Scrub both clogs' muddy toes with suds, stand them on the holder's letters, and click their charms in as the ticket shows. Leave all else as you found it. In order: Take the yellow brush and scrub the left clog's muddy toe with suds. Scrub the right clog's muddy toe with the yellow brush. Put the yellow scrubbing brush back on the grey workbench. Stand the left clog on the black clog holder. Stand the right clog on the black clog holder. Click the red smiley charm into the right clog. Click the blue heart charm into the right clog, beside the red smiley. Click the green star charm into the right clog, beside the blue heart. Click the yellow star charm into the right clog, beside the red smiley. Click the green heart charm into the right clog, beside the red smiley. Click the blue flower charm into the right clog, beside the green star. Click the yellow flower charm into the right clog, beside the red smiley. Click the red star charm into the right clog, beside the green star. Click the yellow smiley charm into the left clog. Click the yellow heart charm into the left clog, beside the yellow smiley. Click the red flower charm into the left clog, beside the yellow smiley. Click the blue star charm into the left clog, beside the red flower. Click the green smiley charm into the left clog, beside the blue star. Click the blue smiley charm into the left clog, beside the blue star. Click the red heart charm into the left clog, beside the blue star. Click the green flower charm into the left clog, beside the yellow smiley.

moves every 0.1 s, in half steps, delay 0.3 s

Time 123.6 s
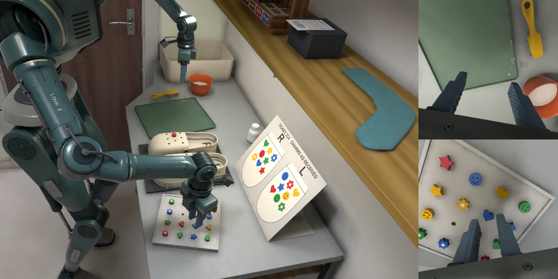C537 R510707420499600500562500421024e443630397 L492674581500600500503500600060e440590628

R502526499
R500518500
hold
R500504500499502498476
hold
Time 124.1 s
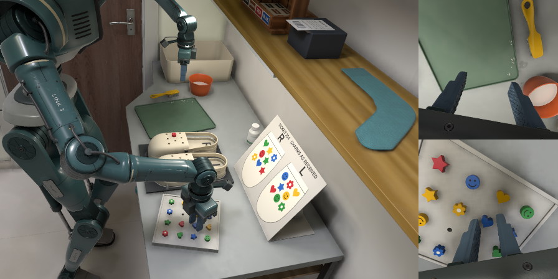C537 R511712420499600500562500421024e444632399 L492674581500600500503500600060e440590628

R500500500500500500500
hold
R500496500
R500484500
R500464500500498500500
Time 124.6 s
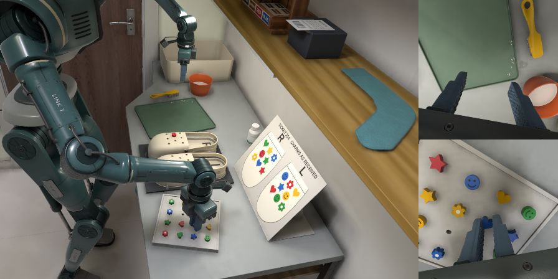C537 R511712420500600499561500421014e443632400 L492674581500600500503500600060e440590628

R500428500500494500500e492482475
R496402511500492500500
R484410546501488502500
R471432586501486502500
R463464614498486501500
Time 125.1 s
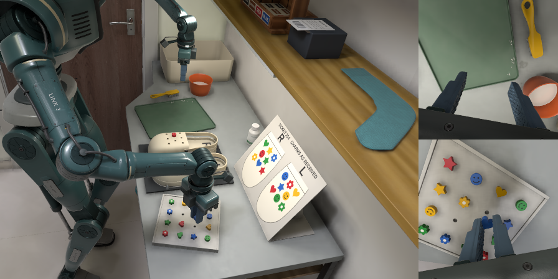C537 R511701420500600499563499423014e442630396 L492674581500600500503500600060e440590628

R461490626498488501500
R459502627501490502500
R458504629501488502500
R459504627500488500500
R461502626500490500500e520532575
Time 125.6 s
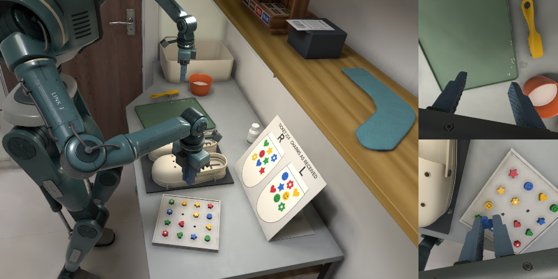C537 R502689447500600499572499431014e444630398 L492674581500600500503500600060e440590628

R461504626500490500500e518530582
R459504627502488499500e519526587
R464502618502490499500
R466502608501490502500e527498574
R474502577e524490553
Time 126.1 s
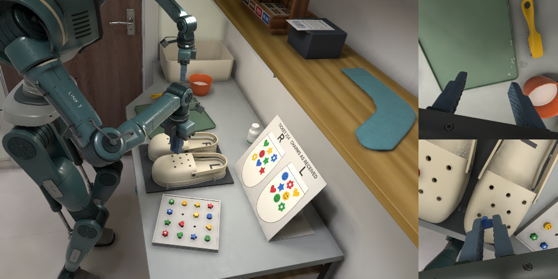C537 R490690482500600499579499439014e450638417 L492674581500600500503500600060e440589628

R485500547500496500500
R493500522
hold
hold
hold
